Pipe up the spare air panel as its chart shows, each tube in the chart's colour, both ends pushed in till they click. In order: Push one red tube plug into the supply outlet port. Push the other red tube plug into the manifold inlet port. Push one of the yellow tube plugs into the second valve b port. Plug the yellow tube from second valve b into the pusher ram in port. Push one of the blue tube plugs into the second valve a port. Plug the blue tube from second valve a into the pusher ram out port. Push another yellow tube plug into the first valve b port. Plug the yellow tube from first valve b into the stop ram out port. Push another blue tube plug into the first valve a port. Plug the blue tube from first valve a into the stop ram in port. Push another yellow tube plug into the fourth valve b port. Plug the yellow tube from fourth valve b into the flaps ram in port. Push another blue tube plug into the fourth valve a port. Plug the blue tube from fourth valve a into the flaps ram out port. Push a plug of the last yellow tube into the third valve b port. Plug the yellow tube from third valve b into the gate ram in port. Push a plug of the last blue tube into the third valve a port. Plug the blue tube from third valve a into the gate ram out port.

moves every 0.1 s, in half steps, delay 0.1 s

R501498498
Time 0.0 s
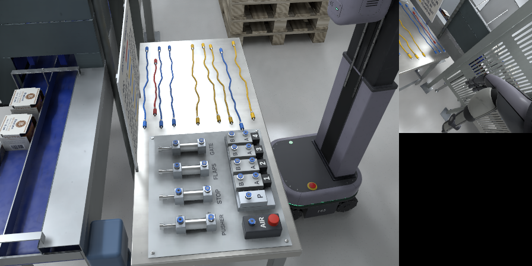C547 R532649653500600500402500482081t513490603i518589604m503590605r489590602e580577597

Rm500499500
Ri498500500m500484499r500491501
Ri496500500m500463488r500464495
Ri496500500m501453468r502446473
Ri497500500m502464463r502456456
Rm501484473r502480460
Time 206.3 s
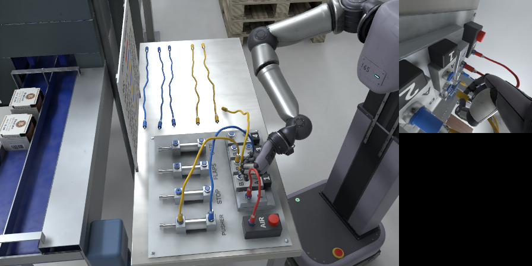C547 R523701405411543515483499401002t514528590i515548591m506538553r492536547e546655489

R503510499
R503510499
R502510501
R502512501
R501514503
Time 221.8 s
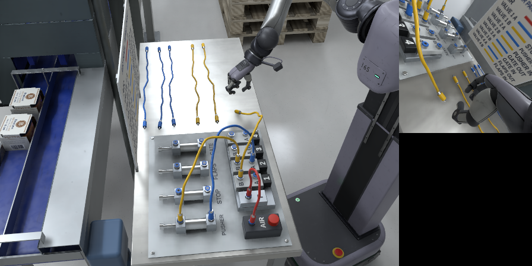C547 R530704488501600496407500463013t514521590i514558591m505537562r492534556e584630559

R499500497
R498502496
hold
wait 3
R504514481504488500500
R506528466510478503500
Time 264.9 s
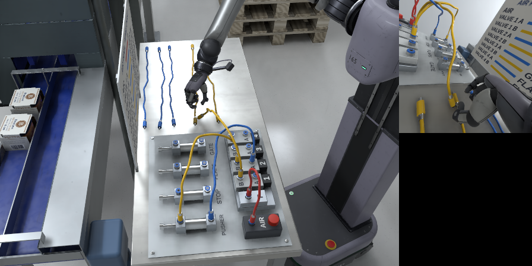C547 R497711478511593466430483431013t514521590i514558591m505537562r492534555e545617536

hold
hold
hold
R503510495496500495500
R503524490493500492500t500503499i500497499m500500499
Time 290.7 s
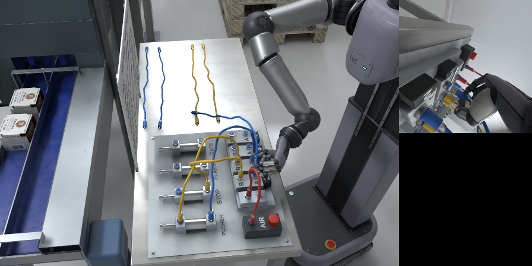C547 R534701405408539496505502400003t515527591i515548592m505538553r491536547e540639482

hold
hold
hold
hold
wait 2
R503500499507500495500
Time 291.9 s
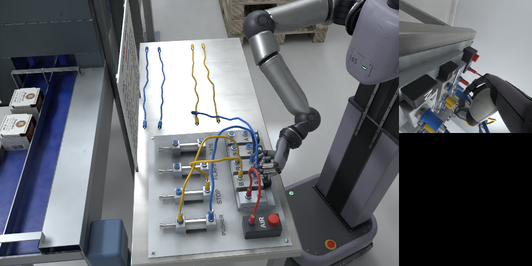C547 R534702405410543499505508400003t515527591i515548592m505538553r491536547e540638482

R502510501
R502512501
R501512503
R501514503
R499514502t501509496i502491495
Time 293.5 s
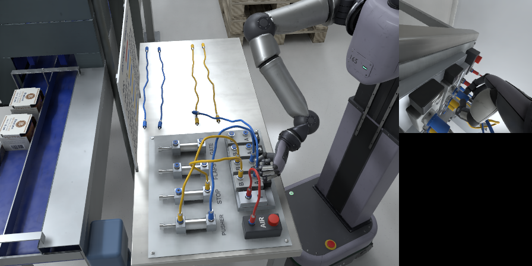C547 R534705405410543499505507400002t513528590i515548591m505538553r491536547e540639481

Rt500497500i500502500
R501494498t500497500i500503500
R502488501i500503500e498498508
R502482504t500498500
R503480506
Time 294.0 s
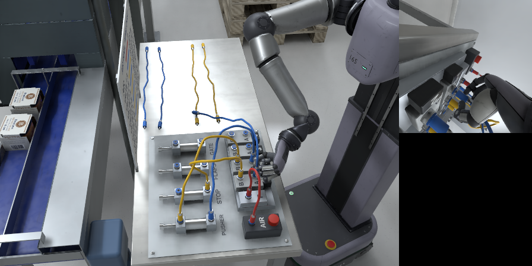C547 R534704405410543499505507400008t513523590i515551591m505538553r491536547e540639482

R502482504503500499500
Rt501502500i500502500m500499504r500499503
R502494501i499502500m500500505r500499504
Rm500500505r500500505
Rm500500505r500499505
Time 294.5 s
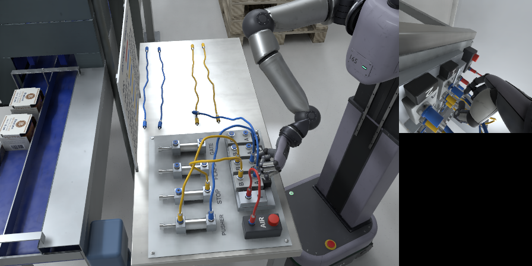C547 R535701406410543499505508400008t514524590i515554591m505537557r491535550e540637483

Rt501500501i500501500m500500504
Rm500500502r501499503
Rm500500502
hold
Rr500500501
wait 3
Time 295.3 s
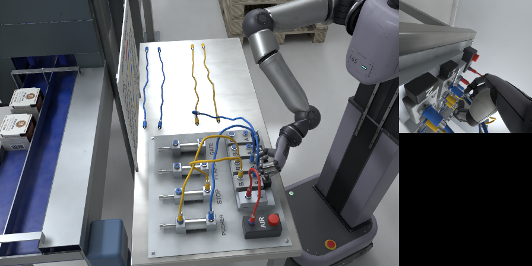C547 R535701406410543499505508400009t515524591i515555592m505537562r492534556e540637483

hold
Ri500499500
R503498499499500502500t500505500i501495500
R502498501
Ri501495500
Ri500495500
Rt500496499i500495500
Rt500498499i500499499
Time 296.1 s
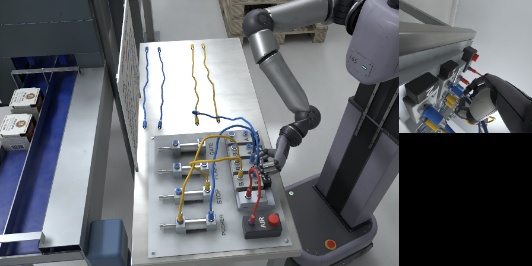C547 R535701406410543499505508400002t515528591i515548592m505537562r492534556e540637483

Rt500502498i500498498r500500499
Rt500505498i501496497m500500497r500500497
R504500498i500497498
R503500495
R503502495i500497499m500500497r500500498
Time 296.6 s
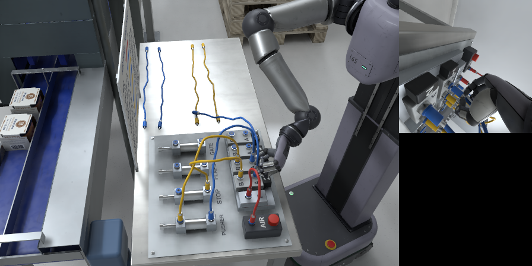C547 R535701406410543499505508400001t515529589i516547591m505537559r492534553e540637482

R502506497r500500498
R503510499i501496499m500500497r500500498
R502514501t501505499i501495498m500500497r500500498
R501518503t501506498r500500498
R501520503t501507498i501494497m500500498r500500498
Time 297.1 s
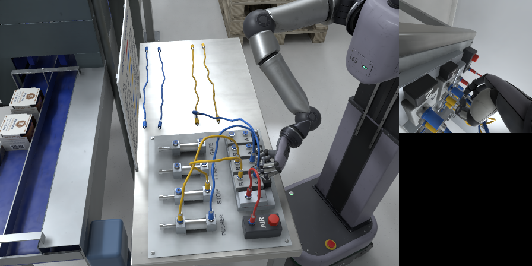C547 R535702405409542499505507400000t514529589i516547591m505537555r492534550e540638482

R500522504t502507497i502493496m500501498r500501498
R498524503t503508497i502491496
Rt503508497
Rr500501499
R501512503
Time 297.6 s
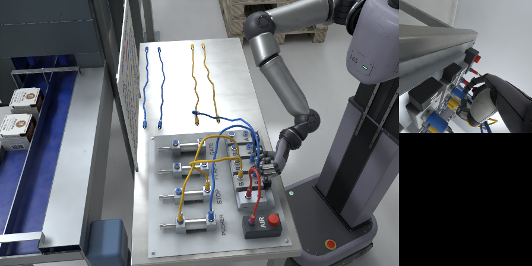C547 R535704405409542499505507400001t512529589i518548592m505538553r492535548e540639482

hold
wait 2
R502504501
R502500501
R503496499
R502492501
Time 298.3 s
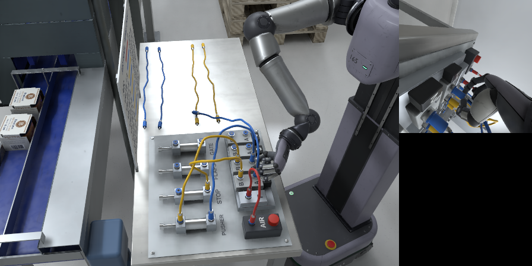C547 R535704405410543499505507400001t513529589i518548592m505538553r492536547e540639481

hold
hold
hold
R502498501t501506498i499492496
R503500499t501503499i499496497m500499502r500500501
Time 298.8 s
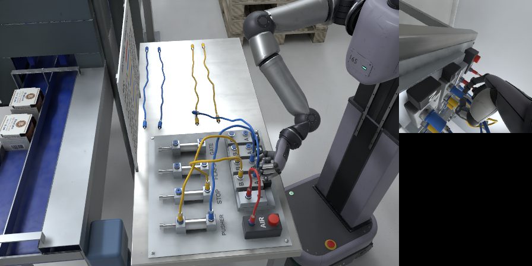C547 R535703406410543499505508400001t514529590i518548593m505538553r492536547e540638482

R503502499t500497500i498503498m500500505r500499504
Rt500493501i498509499m500499508
Rt500493500i498510499m500499507r500498506
R507498500t500494500i498508500m500500504r500499505e500506500
R523494500t500498500i499503500m500500502e502510497
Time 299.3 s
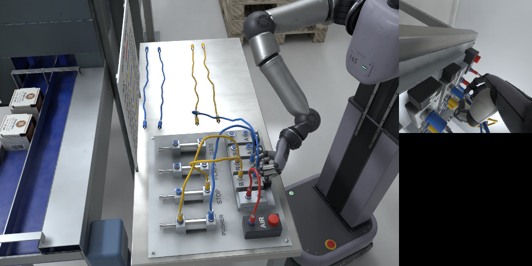C547 R535703405410543499505508400011t514522590i515557591m505536561r492534553e540638481

R541486496
R554476482
R556468467
R543456449497504494500
R528446440495508488500
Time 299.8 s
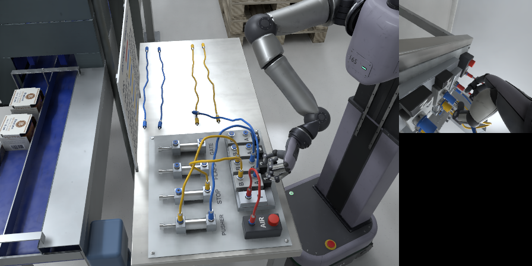C547 R543700403410543499505508400013t514521591i514558591m505537562r492534555e542638476

R511436453493512484500e507482483
R499430478491514483500e496478507
R485420519490516478500e481468542
R474410554489518475500e471458575
R464408583486522471500e466452607
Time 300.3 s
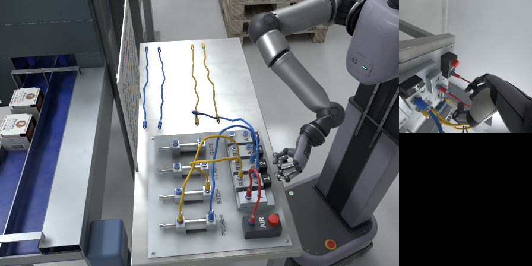C547 R544687398416553504497502400013t514521591i514558591m505537562r492534555e541633479

R459414603486524471500e469458623
R453432614486524469500e478470639
R448448622486524469500e487480652
R443476627486524469500e500496661
R441494627486524469500e514506660
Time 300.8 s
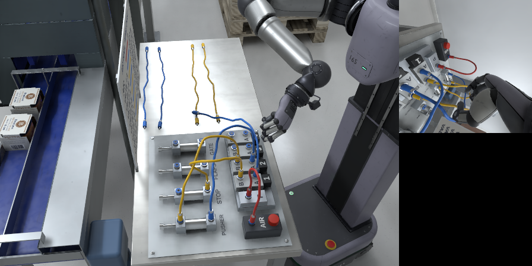C547 R535673419430571510481495402013t514521591i514558591m505537562r492534555e536627507

R438514624486524469500e527516658
R436528620487526467500e538522646
R433542616487526467500e548526634
R429552611487526467500e553526620
R425560607487524470500e556522604
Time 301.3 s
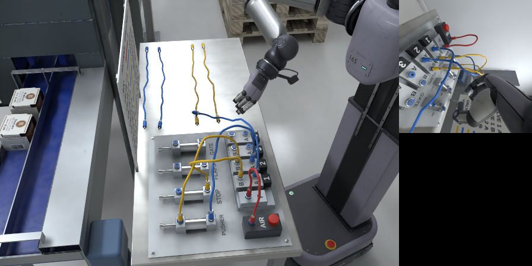C547 R522677444450586513463492407013t514521591i514558591m505537562r492534555e543631536

R425566602487524470500e554522586
R423570599486524469500
R422572596486524469500
R421574593486524469500
R424576588486524469500
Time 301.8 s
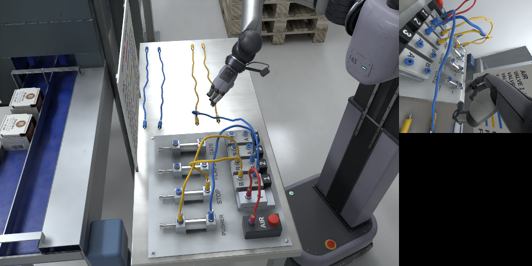C547 R507692464472595511447494416013t514521591i514558591m505537562r492534555e552635550

R432578579486522471500
R442576568489520475500
R459574548492516482500
R474566529494512487500
R488544514
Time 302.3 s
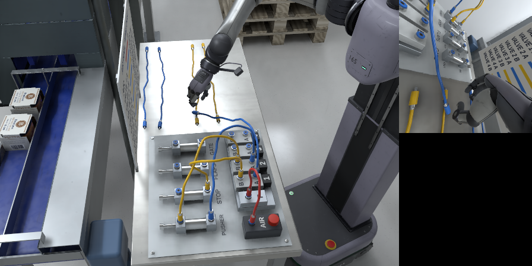C547 R495707478492599506435499424013t514521591i514558591m505537562r492534555e553637550

R496524507
hold
hold
hold
R501512498503506502500t500501500
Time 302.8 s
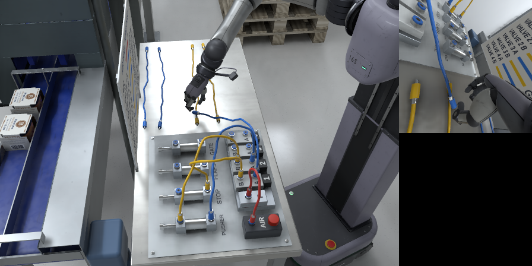C547 R494712479494600505433499426013t514521591i514558591m505537562r492534555e553638550

R499526497507510504500t500503499i500497499m500500499
R498540499508512507500t500502500i500498500m499500500e490522485
R497544501508510507500t500503499i500497499m500500499e492524486
R499542502t501506498i501495498m500500498r500500498
R499534502503504502500t501500500i500499500m501500500r500500501
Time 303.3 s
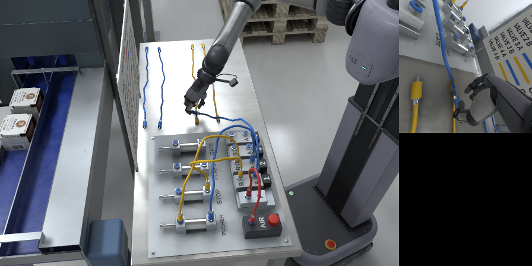C547 R494718479491599509429500430009t514524590i514556591m505536562r492534555e551641547

R499522502t500502499i500497499m500500499r500500499
Rt500496502i500502502m500500502r500500501
Rt500497501
hold
R503498499t500499500
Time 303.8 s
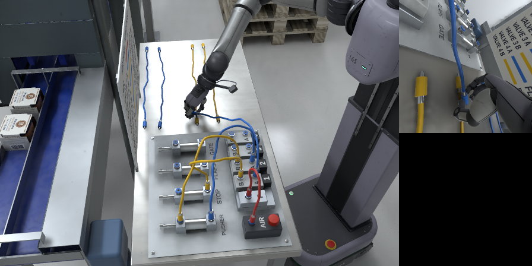C547 R493722480491599510428501431009t515524590i515555592m505536562r492534555e550642546

hold
Rt500505500i500495500
hold
Ri500495500
Ri501495500
Rt500498500
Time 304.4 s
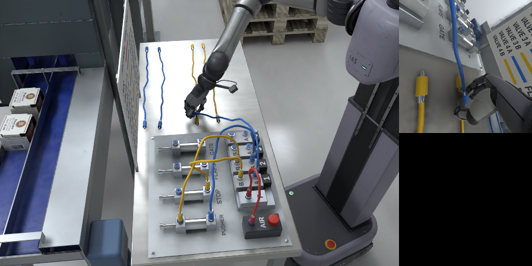C547 R493722480491599510428501431004t515527591i515551592m505536562r492534555e551642546

Rt500502498i501495497m500500499r500500499
Rt501508495i501491494m500500497r500500498
Rt502514493i502489492
Ri502490494m500500497r500500498
Rt502513494i503488494m500500497r500500498
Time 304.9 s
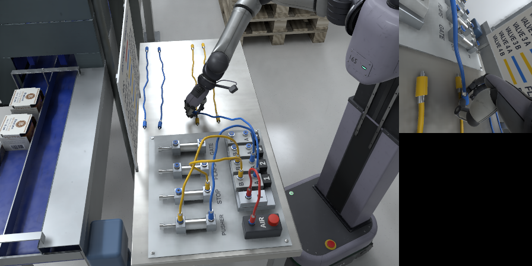C547 R493722480491599510428500431001t515528589i516547590m505536560r492534553e551642546

Rr500500498
Rt502512495i501487493m500500497r500500498
Rr500500498
hold
Rt501509496i502490494m500500498r500500499
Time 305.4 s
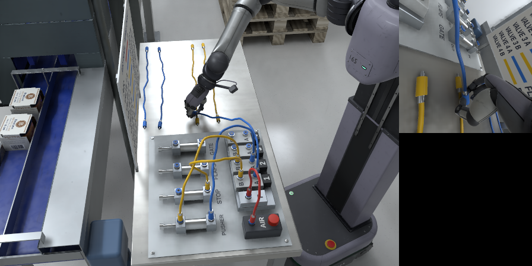C547 R493722480491599510428500431000t515529589i515547592m505537556r492534550e551642546

Rt501503499i501496498m500501500
Rt500499500i500501500m500500501r500500501
Rt500498500i499502500
Rt500497500i499503500
hold
